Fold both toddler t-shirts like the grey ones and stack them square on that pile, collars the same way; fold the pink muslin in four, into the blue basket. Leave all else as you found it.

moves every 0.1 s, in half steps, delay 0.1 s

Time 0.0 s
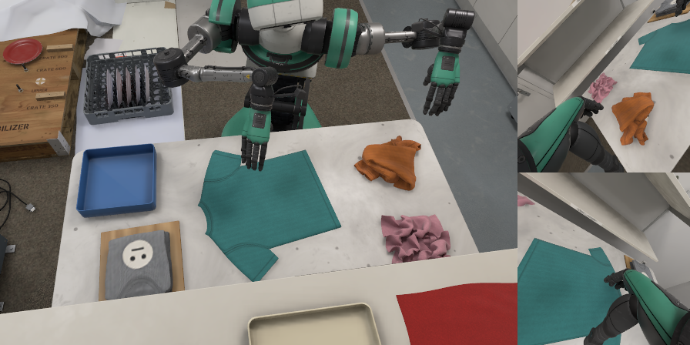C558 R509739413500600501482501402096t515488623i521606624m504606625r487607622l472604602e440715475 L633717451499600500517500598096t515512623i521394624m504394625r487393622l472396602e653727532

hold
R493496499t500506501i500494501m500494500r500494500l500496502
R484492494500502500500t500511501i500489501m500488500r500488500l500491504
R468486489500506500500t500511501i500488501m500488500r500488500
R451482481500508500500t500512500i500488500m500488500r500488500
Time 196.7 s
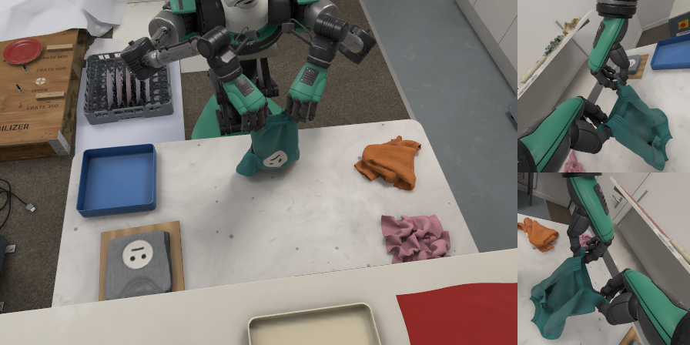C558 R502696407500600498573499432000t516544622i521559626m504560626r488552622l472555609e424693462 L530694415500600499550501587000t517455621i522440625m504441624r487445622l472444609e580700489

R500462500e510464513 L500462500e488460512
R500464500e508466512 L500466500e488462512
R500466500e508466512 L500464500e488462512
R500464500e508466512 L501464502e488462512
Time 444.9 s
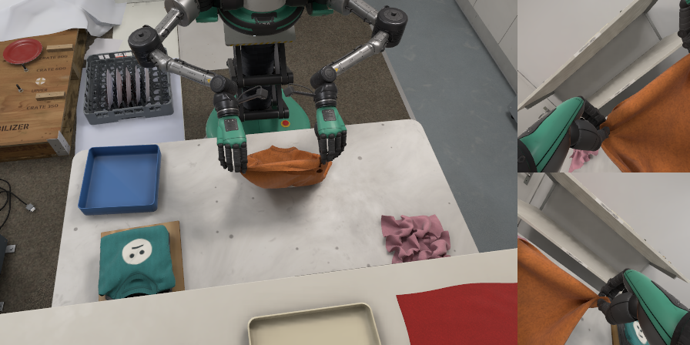C558 R494728392508588454516453413000t518548621i520561626m504555624r487552621l472554609e420709490 L552729403505588453491547588000t516452621i517438627m503447625r488452622l473450610e609701508

R497498521e485494510 L500500522 B510500500
R499498525e486498509 L499498525 B512500500
R497500526e485500510 L494498525502500499500 B513500500
R497504526 L497502526e511494508 B513500500
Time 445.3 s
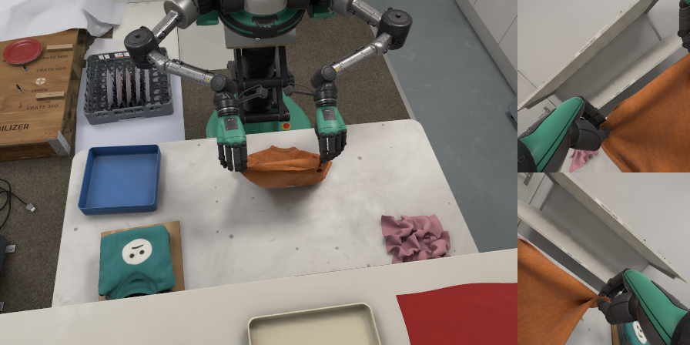C558 R494728393508588454516453413000t518548621i520561626m504555624r487552621l472554609e417708486 L552729403505588453491547588000t516452621i517438627m503447625r488452622l473450610e613701504

R497500526 L498500528e511492510 B514501500
R497496530 L497496530 B515501500
R497500530 L497498530 B515500500
R497502530 L495500531 B515500500
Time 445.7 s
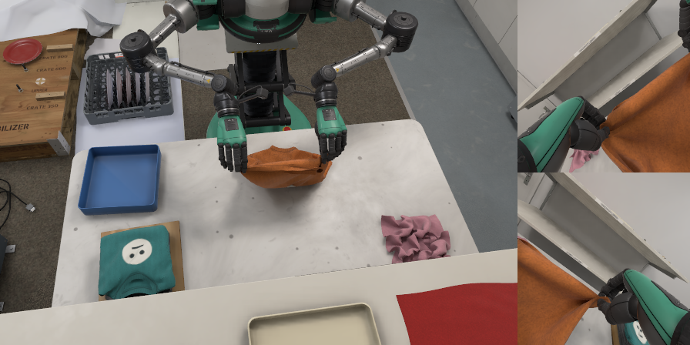C558 R494728393508588454516453413000t518548621i520561626m504555624r487552621l472554609e415708483 L553729403505588453491547588000t516452621i517438627m503447625r488452622l473450610e615700501

R495500531 L496500533 B516500500
R497498535 L498500534 B517500500
R497498535 L496500533 B517501500
R496500533 L496500533 B517501500
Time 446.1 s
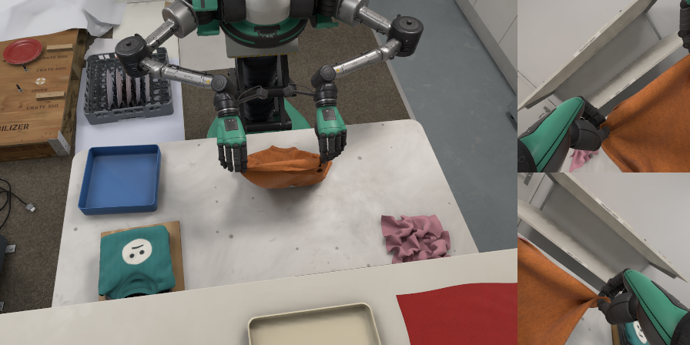C558 R494728393508588454516453413000t518548621i520561626m504555624r487552621l472554609e412709479 L552729403505588453491547588000t516452621i517438627m503447625r488452622l473450610e619701497

R497498535 L497500535 B517500500
R495500536 L495498536e509494509 B517500500
R494500534 L494498534e509492509 B517501500
R496500533 L498500534e510496511 B517501500
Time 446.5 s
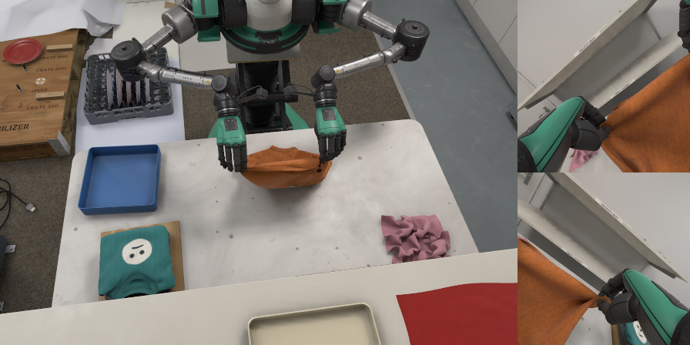C558 R494728393509588454515453413000t518548621i520561626m504555624r487552621l472554609e409709475 L552729403505588453491547588000t516452621i517438627m503447625r488452622l473450610e622700492

R498500534 L498500534 B517500500
R498500534 L496498533 B516500500
R495500531 L495498531 B516501500
R495498531 L496498533 B516501500
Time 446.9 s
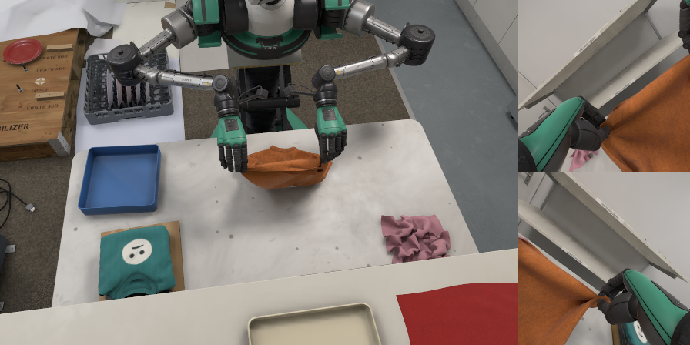C558 R494728393508588454516453413000t518548621i520561626m504555624r487552621l472554609e408709470 L552729403505588453491547588000t516452621i517438627m503447625r488452622l473450610e625700487

R498498529e488492512 L497500530 B515500500
R496500529e488492512 L498500528 B514500500
R494498529e490496511 L496498529 B514500500
R498500528e491498509 L496500529 B514500500
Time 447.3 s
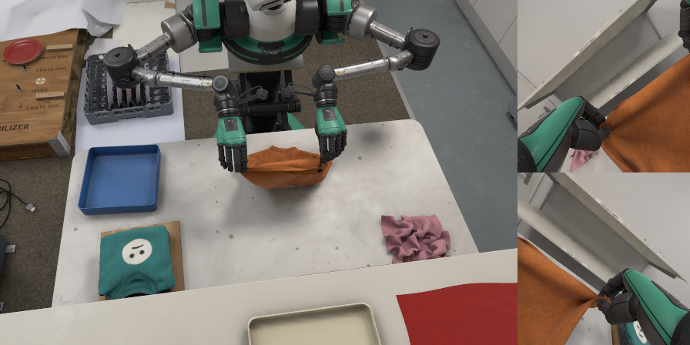C558 R494728393509588454516453413000t518548621i520561626m504555624r487552621l472554609e406708466 L552729403505588453491547588000t516452621i517438627m503447625r488452622l473450610e627700482

R499500525 L499500525 B513501500
R498500523 L498500523 B512501500
R498496523 L498496523e502494504 B511500500
R497498521 L497498521e502492504 B509500500
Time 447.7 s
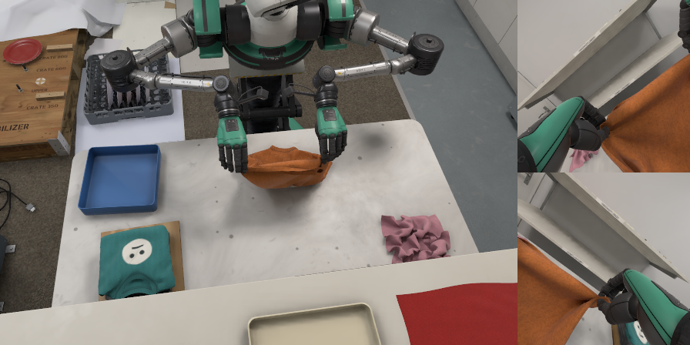C558 R495728392508588454516453413000t518548621i520561626m504555624r487552621l472554609e405708463 L553729403505588454491547588000t516452621i517438627m503447625r488452622l473450610e629701477

R497500517 L497498517 B508500500
R499500516 L499500516 B508500500
R500500513 L500500513 B507500500
R498500510 L498500510 B506500500
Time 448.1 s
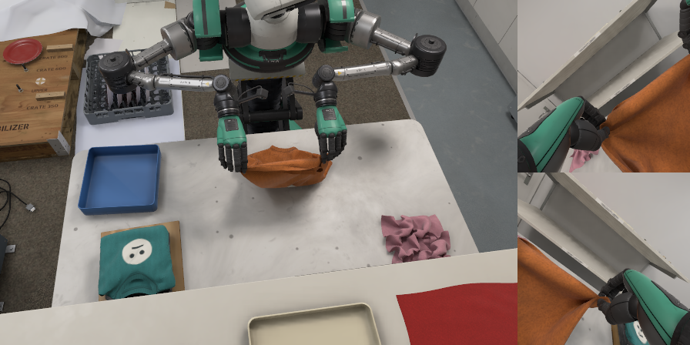C558 R494728393509588454516453413000t518548621i520561626m504555624r487552621l472554609e404707460 L552729403505588454491547588000t516452621i517438627m503447625r488452622l473450610e630700474

R498498510 L498498510 B505500500
R498498510 L498498510 B503500500
B502500500
hold
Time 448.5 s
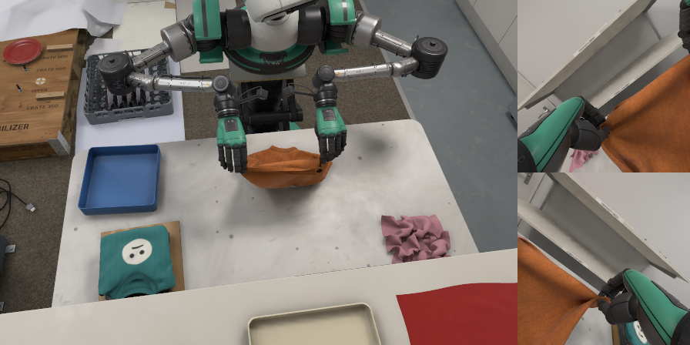C558 R494728393509588454516453413000t518548621i520561626m504555624r487552621l472554609e404707459 L552729403505588454491547588000t516452621i517438627m503447625r488452622l473450610e630700472

hold
hold
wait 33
R500504496 L500502496
R501508488503500501500 L501508488503502501500
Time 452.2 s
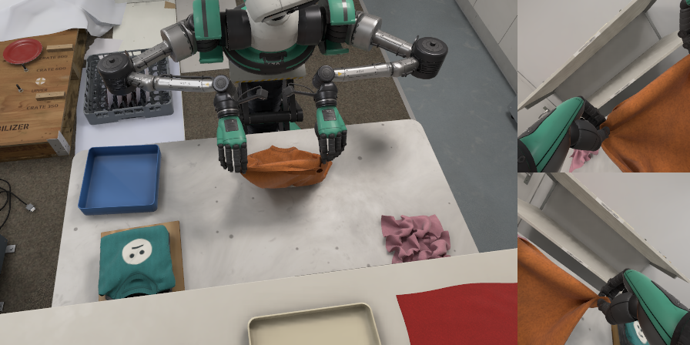C558 R494728392509588454516453413000t518548621i520561626m504555624r487552621l472554609e404707459 L552729403505588454491547588000t516452621i517438627m503447625r488452622l473450610e630700472

R501516479504500500500 L502514481504502500500
R502522472504498500500 L503518474504504500500
R502526466505498502500 L504524467504504500500
R503528463507498501500 L504526463507504501500
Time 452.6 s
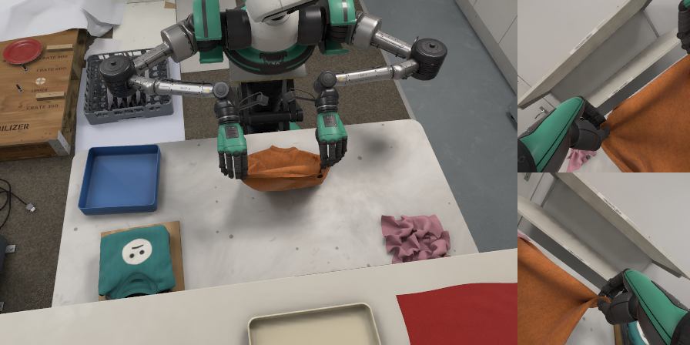C558 R495732388508590456516456412000t518548621i520561626m504555624r487552621l472554609e405708458 L553732399504590456492544589000t516452621i517438627m503447625r488452622l473450610e630701472

R503530463507498501500 L504526463507504501500
R502530462507498501500 L504526463507506501500
R502528462505500502500 L503528463507506501500
R502528462505500502500 L504528463506504499500e490502489
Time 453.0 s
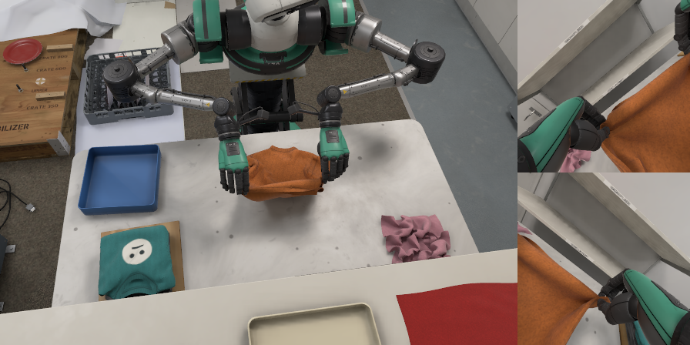C558 R495739380508592462518461410000t518548621i520561626m504555624r487552621l472554609e408711454 L554738391502592461495539592000t516452621i517438627m503447625r488452622l473450610e629703470

R502530462507498501500 L504526463504504500500e490500489
R502530462507498501500 L504526463505504502500
R502530462507498501500e516502483 L504528463507504501500
R503530463507498501500 L504526463509506500500
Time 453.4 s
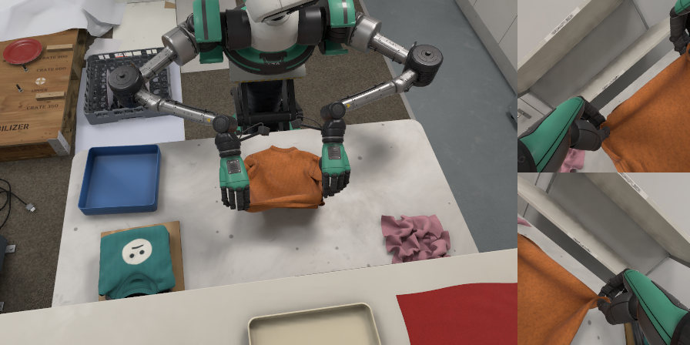C558 R496745372507594467519466408000t518548621i520561626m504555624r487552621l472554609e411713451 L555745383501594466498534594000t517452621i517439627m503447625r488452622l473450610e627704468

R502530462507498501500 L505528464509506500500
R502530462509498500500 L505528464508506498500
R502530462510498502500 L505528464508506498500
R502530462508498503500 L505528464509506500500
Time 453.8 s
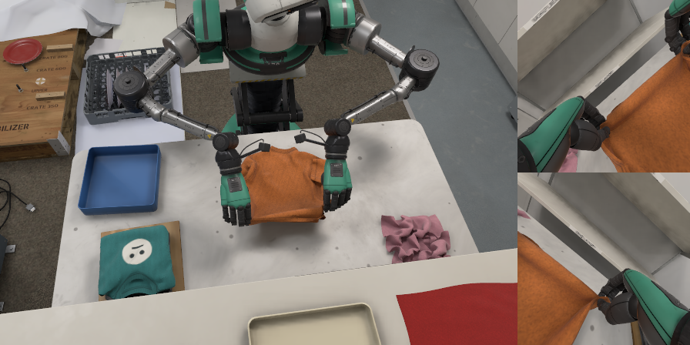C558 R496752364506596473521472406000t518548621i520561626m504555624r487552621l472554609e416714447 L556751375500596472503528596000t517453621i517439627m503447625r488452622l473450610e624706465

R502530462507498501500 L504528463509506500500
R502528462507498501500 L504528463509504500500e478500482
R503528459510498502500 L506526462509504500500
R503526459511496504500 L506524462511504499500
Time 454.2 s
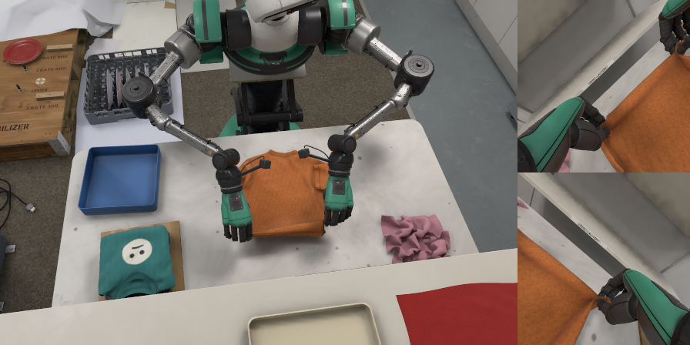C558 R497759355505598480523479405000t518548621i520561626m504555624r487552621l472554609e422715443 L557758367499598479507521598000t517453621i517439627m503447625r488452622l473450610e620707461

R503524463510496502500 L503524465511504499500
R501520469510496502500 L503520470508504498500
R500514478 L502514477506502499500
R501508484503500501500 L502508486504502498500
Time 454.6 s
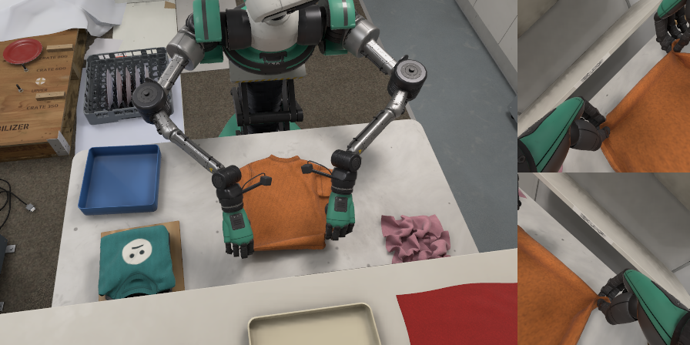C558 R498765348503599488527488404000t518548621i520561626m504555624r487552621l472554609e430716438 L558763359499599487510513599000t517453621i517439627m503447625r488452622l473450610e614708456

L502502495502500499500
hold
L500498500500500500500
hold
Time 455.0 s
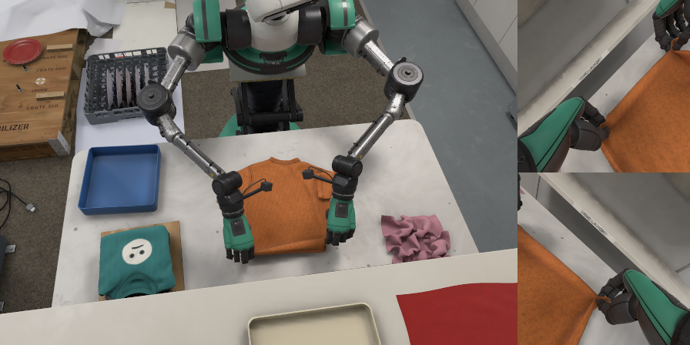C558 R498767346503599490527489404000t518548621i520561626m504555624r487552621l472554609e433716437 L558764358499599490510510599000t517453621i517439627m503447625r488452622l473450610e612709455

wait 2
L499494503
L498490505497500499500
L497482508494500501500
L498474510492498502500
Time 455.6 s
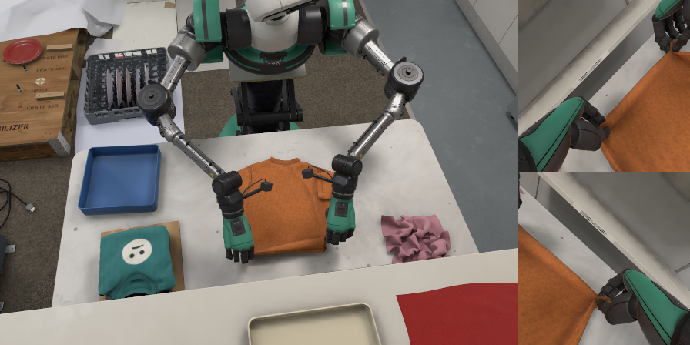C558 R498767346503599490527489404000t518548621i520561626m504555624r487552621l472554609e432716437 L558763358499599489511511599000t517453621i517439627m503447625r488452622l473450610e613708455

L497468512492498502500
L493468514491498500500e513484509
L493468514491498500500
R500500500 L493466514492498502500
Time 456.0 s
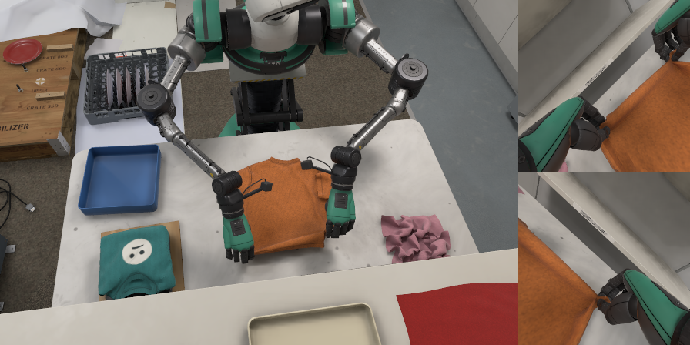C558 R498767346503599490527489404000t518548621i520561626m504555624r487552621l472554609e432716437 L557757360499598482509518598000t517453621i517439627m503447625r488452622l473450610e616706457

L495468513492498502500
L496472511492498502500
L497480508494498501500
L498488505
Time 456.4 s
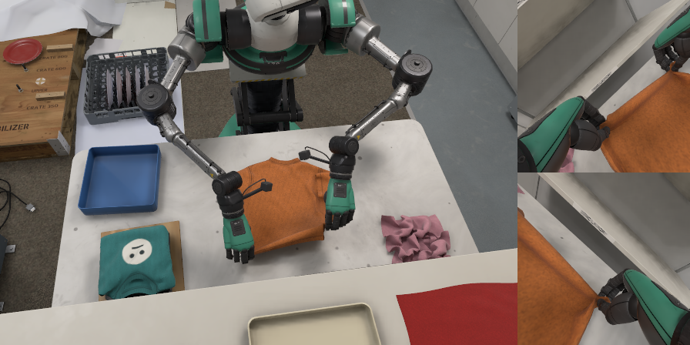C558 R498767346503599490527489404000t518548621i520561626m504555624r487552621l472554609e433716437 L555750362498597476507524597000t517453621i517439627m503447625r488452622l473450610e618705459

L499494503
hold
hold
L500502500
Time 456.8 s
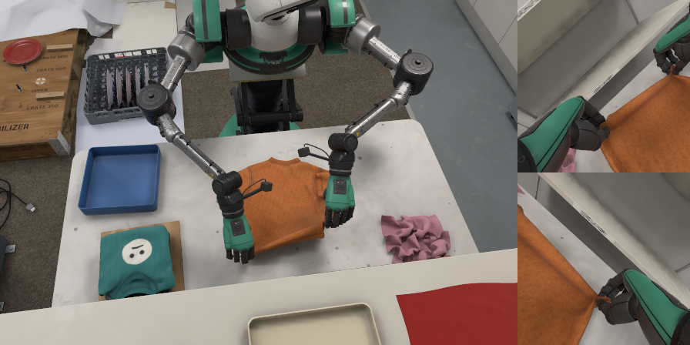C558 R498767346503599490527489404000t518548621i520561626m504555624r487552621l472554609e433716437 L555749363498597475507525596000t517453621i517439627m503447625r488452622l473450610e619704460

L500508500502500499500
R498500501500498500500 L500516500504500500500
R500502500 L500522500506502499500
R500504500503500501500 L499526503508502498500
